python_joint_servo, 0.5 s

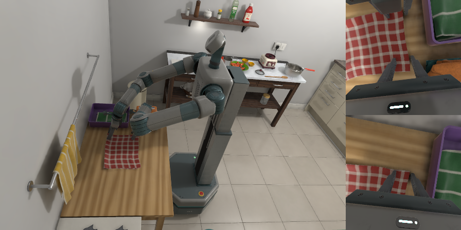R joints 64 5 -85 72 48 -76 -112, 695 68 22, 31 4 -95, 4 -100 -3, 52. L joints 79 19 -117 113 50 -74 109, 528 60 21, 30 4 -95, 4 -100 -3, 52. Torso joints 786. Base. Camera 486 1224 1238, -14 -75 -65, -99 7 13
right.servo_j([1.113, 0.079, -1.478, 1.263, 0.835, -1.332, -1.951])
right.gripper.move(0.052)
left.servo_j([1.385, 0.339, -2.035, 1.980, 0.867, -1.297, 1.902])
left.gripper.move(0.052)
torso.move(0.786)
base.move(0.000, 0.000, 0.000)

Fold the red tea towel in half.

right.servo_j([1.110, 0.074, -1.479, 1.244, 0.835, -1.321, -1.960])
left.servo_j([1.382, 0.338, -2.041, 1.972, 0.860, -1.288, 1.902])
